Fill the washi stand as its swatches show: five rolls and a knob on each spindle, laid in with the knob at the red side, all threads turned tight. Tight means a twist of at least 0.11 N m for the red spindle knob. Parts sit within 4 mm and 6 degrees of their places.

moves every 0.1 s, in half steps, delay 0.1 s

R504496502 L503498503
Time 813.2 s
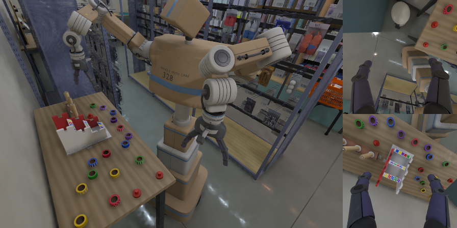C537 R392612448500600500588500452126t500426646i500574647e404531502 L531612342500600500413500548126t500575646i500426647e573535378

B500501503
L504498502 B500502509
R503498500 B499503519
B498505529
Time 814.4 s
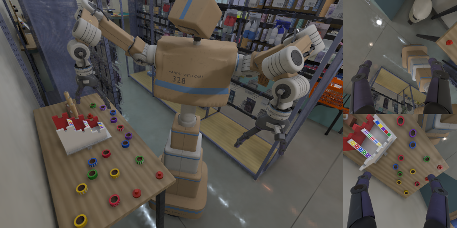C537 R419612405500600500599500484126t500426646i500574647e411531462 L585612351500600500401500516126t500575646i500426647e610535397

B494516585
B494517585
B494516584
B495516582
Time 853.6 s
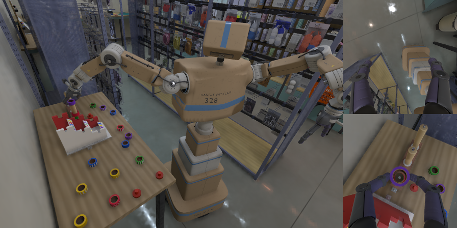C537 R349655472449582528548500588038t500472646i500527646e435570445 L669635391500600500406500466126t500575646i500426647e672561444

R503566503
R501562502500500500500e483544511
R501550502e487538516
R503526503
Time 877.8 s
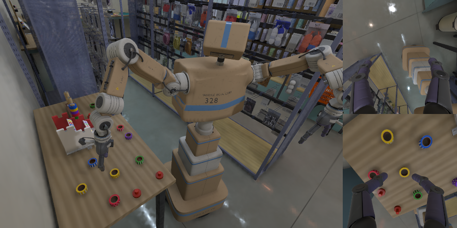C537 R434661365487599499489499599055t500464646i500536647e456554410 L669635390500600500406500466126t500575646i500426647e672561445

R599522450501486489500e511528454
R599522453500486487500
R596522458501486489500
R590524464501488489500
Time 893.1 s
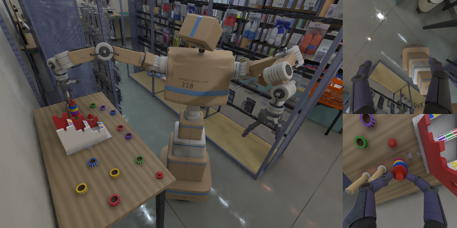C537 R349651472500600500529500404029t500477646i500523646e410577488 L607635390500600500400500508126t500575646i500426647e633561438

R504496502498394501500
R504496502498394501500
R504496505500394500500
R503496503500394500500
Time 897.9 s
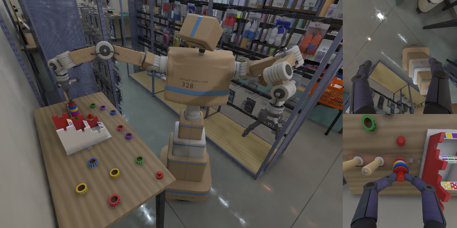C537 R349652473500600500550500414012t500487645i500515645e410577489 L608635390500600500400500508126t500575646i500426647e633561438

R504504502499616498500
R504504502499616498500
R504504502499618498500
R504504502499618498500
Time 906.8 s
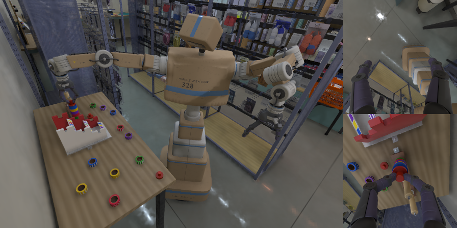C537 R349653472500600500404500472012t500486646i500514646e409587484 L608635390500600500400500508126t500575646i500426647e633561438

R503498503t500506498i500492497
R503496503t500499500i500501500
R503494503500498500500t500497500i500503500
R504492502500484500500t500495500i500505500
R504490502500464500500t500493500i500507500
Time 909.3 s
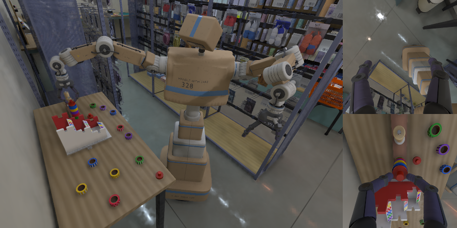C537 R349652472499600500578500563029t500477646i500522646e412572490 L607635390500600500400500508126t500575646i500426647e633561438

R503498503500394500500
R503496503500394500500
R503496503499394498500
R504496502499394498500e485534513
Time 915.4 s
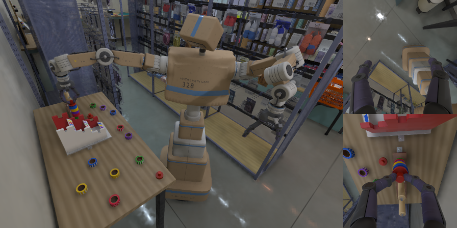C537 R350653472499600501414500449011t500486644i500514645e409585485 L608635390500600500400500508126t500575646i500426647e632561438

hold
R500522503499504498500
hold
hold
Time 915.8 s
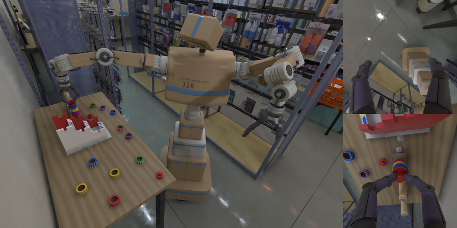C537 R350653472499600500413500451011t500486644i500514645e409585485 L608635390500600500400500508126t500575646i500426647e632561438

R498506504t500514494i500478490
R500490503t500505498i500492497
R501478502504498502500t500499500i500501500
R507472499508492506500t500497500i500503500
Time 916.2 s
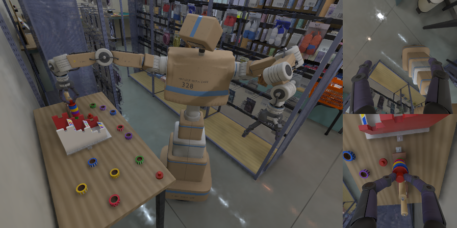C537 R349653472500600501413500451013t500485645i500515645e409585485 L607635390500600500400500508126t500575646i500426647e632561438

R516480497515486511500t500496500i500504500
R519490495521482516500t500482500i500518500
R519498495525480518500t500477501i500522501
R517502496527478519500
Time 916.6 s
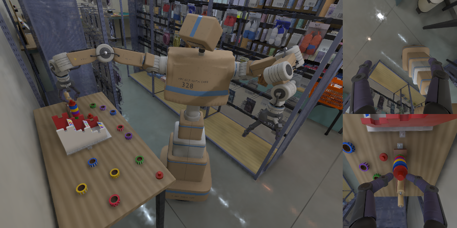C537 R351650471491599512418500442037t500473645i500526646e412579483 L608635390500600500400500508126t500575646i500426647e633560438

R517502496527476522500
R519502495525476523500i500504500
R519504495523476525500e513474500
R519510495522476523500e514480491
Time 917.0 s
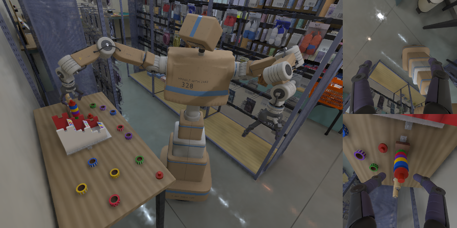C537 R353651470472592527430500429063t500460646i500539646e414572484 L607635390500600500400500508126t500575646i500426647e633560438

R517520496521478524500
R519532497519478526500
R519544497516478526500
R516552497515480524500
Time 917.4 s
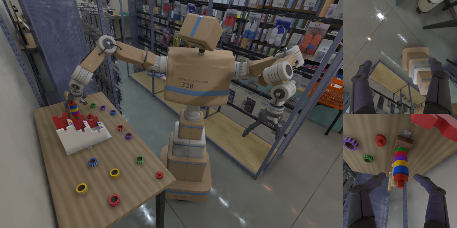C537 R356656469451580534442500418063t500460646i500539646e416570483 L607635390500600500400500508126t500575646i500426647e633560438

R513548500511484519500
R508536501506490510500
R506520500502494506500
R504508502
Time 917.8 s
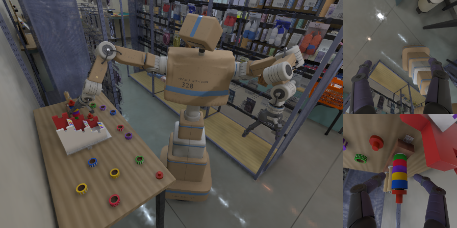C537 R358666468439571535451500413063t500460646i500540646e416575476 L607635390500600500400500508126t500575646i500426647e633560438

hold
hold
hold
R491502508t500505500i500495500
R482510513
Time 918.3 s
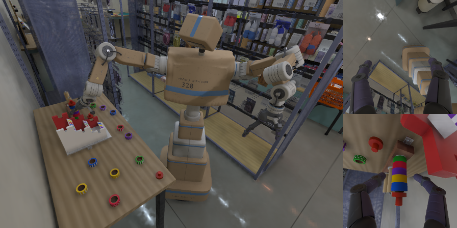C537 R358667468438571534452500413063t500460646i500539646e416576476 L607635390500600500400500508126t500575646i500426647e633560438

R474518519t500505500i500495500
R473518520t500505500i500495500
R479514515t500505500i500495500
R489506509t500505500i500495500
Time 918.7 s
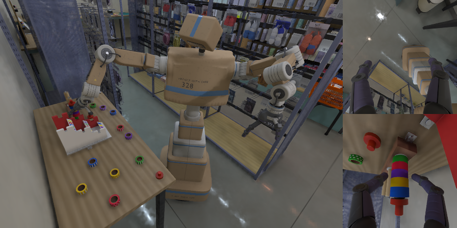C537 R353671471438571534451500413052t500466646i500534646e414579477 L607635390500600500400500508126t500575646i500426647e633560438

Rt500504500i500495500
Rt500504500i500495500
Rt500504500i500495500
Rt500502499i500496499
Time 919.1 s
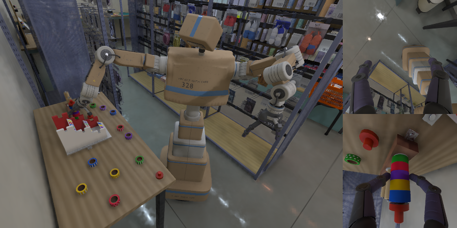C537 R351672472438571534451500413041t500471646i500528647e414581477 L608635390500600500400500508126t500575646i500426647e633560438

R501494502t500508498i500487497
R503478503t500514496i500478493
R504456502499500498500t500516495i500476492
R513430497492502494500t500518495i500476492
R524416491483504489500e508438543
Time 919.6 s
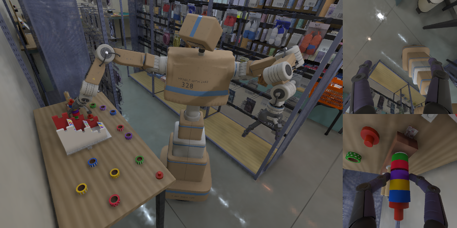C537 R351668472439572534452500413038t500472646i500526646e414578479 L607635390500600500400500508126t500575646i500426647e633560438

R531418487476506484500
R534428484472506479500
R534434482471504478500
R537434482468504477500
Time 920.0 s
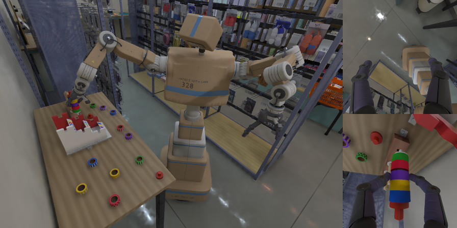C537 R357653468448582523448491415037t500473646i500527646e415565492 L608635390500600500400500508126t500575646i500426647e633560438

R537438482468502477500
R537444482466502479500
R539464481468500480500
R540486482468500480500
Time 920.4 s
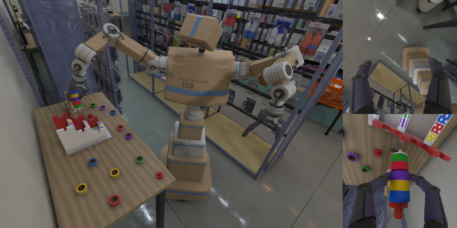C537 R364641463463593502445480419037t500473646i500527646e416560507 L607635390500600500400500508126t500575646i500426647e633560438

R538504483468498480500
R538514483466498482500
R539522481466496482500
R540526482466494482500
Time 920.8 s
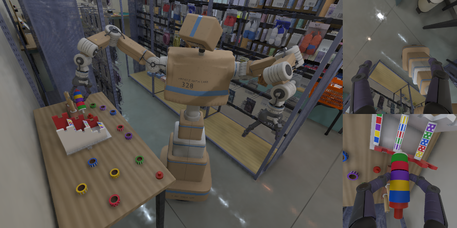C537 R372641458476595479442469425037t500473646i500527646e414566521 L607635390500600500400500508126t500575646i500426647e633561438

R540530482465494483500
R541534481466492484500
R540536479464492486500
R540536479464490486500
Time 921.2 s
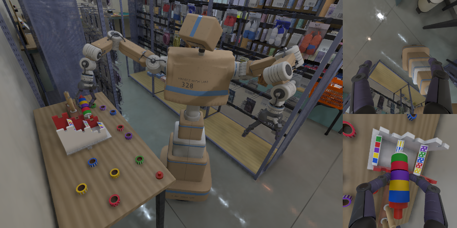C537 R381648453488589455441458432037t500473646i500527646e413576534 L607635390500600500400500508126t500575646i500426647e633561438

R538536483466490487500
R537538485470490489500
R527536488477492491500
R518530493485494494500
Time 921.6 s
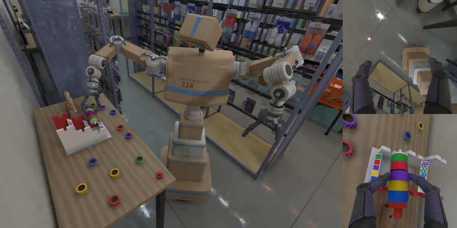C537 R389657448500576435441447439037t500473646i500527646e414585541 L607635390500600500400500508126t500575646i500426647e633561438

R510518499
R504506502497500500500
hold
hold
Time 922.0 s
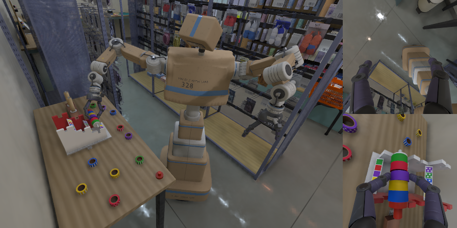C537 R391662446504571429441445441037t500473646i500527646e413588542 L607635390500600500400500508126t500575646i500426647e633561438

hold
R503496503
R504498502
R504510499498502501500
R506522498497504500500
R507522496496504498500
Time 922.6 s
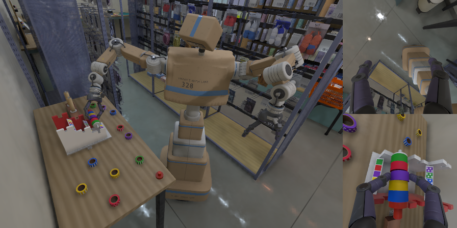C537 R391663446503570429440444442037t500473646i500527646e413589542 L607635390500600500400500508126t500575646i500426647e633561438

R507518496495502497500
R506516498492500494500
R501518502489500491500
R498518504488500489500
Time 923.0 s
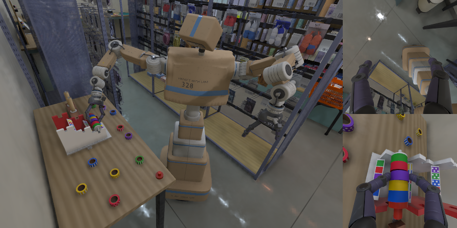C537 R392668445504568426438444445037t500473646i500527646e412591541 L607635390500600500400500508126t500575646i500426647e633561438

R500520506489500491500
R501520504493500495500
R501518504
R503514503
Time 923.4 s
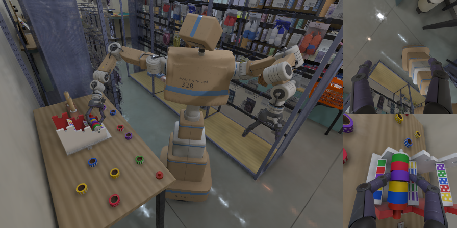C537 R392673445508562422434444449037t500473646i500527646e411595540 L607635390500600500400500508126t500575646i500426647e633561438

R503510503
R501504502
hold
hold
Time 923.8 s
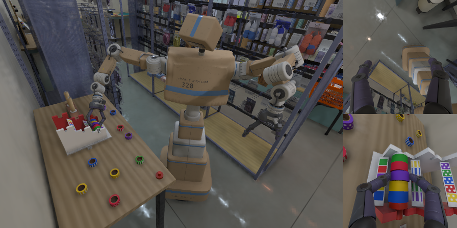C537 R392675445508562422434444449037t500474646i500527646e411596539 L608635390500600500400500508126t500575646i500426647e633561438

hold
Rt500508498i500487497
Rt500499500i500499500
R503500503t500498500i500502500
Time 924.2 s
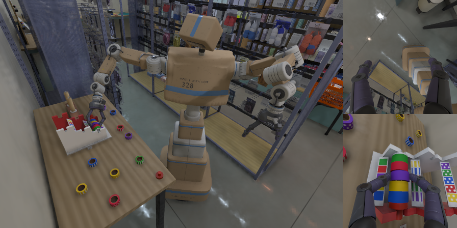C537 R392675445508562422434444449038t500474646i500528647e411596539 L607635390500600500400500508126t500575646i500426647e632561438

Rt500495500i500503500
Rt500488500i500509499
Rt500483500i500511499
R502500506500500500500t500481501i500508500
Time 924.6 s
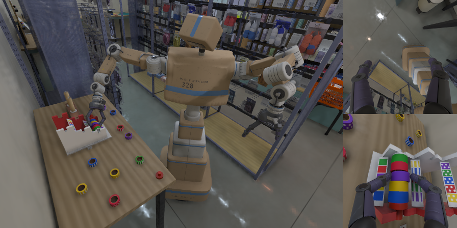C537 R392675445508562422434444449044t500473645i500533647e411596539 L607635390500600500400500508126t500575646i500426647e632561438

Rt500480501
Rt500479501
R505504506t500478502
Rt500477502
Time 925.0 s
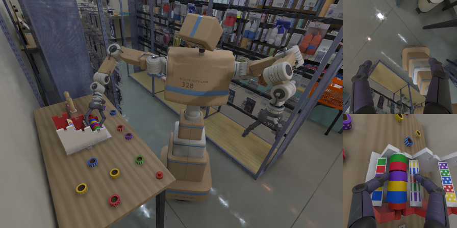C537 R391675445508561421434443450056t500468644i500540647e411596539 L608635390500600500400500508126t500575646i500426647e633561438

Rt500476501
Rt500476501
Rt500475501
R515500511t500474500
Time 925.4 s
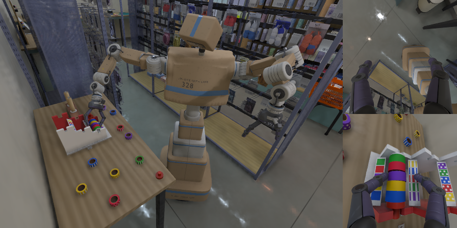C537 R391674445507561421434443450059t500465645i500541647e411596539 L607635390500600500400500508126t500575646i500426647e633561438

R524484519t500473500
R531462524501498504500t500483499
R536440524499492511500t500511501
R535448520500484518500t500518501
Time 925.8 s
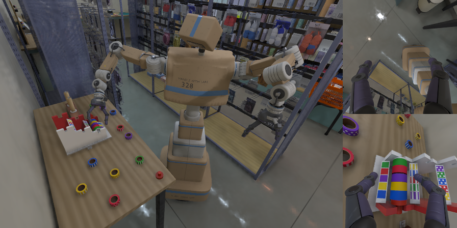C537 R395669448507562422436443449083t500442645i500541647e413593543 L607635390500600500400500508126t500575646i500426647e633561438

R525472511499478524500
R516490500500476528500t500507500
R514498498502474530500
R514498498502474530500
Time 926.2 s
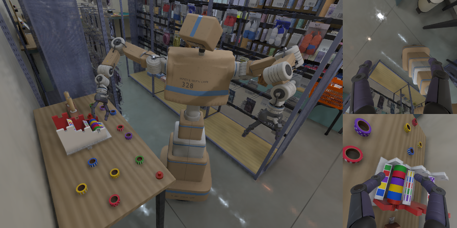C537 R400664450508564423456433440066t500459647i500541647e416588547 L607635390500600500400500508126t500575646i500426647e632561438

R516498500500474531500
R517496499499472530500
R517498499502472530500
R516498497502474530500
